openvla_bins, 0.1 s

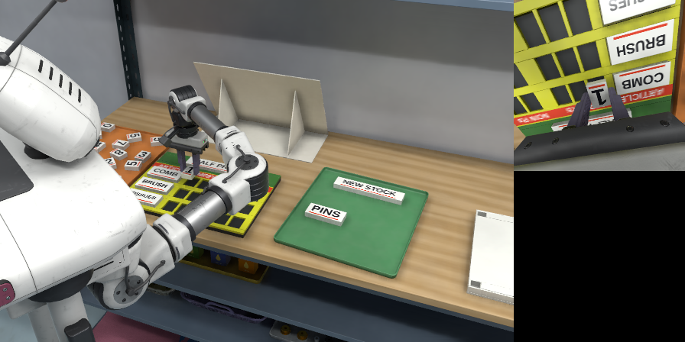R -195 -7 1585, 1 83 55, -92 -21 33, 33. Base. Camera 1801, -1 -84 -55

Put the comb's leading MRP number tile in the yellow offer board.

128 129 129 129 127 127 54 128 128 128
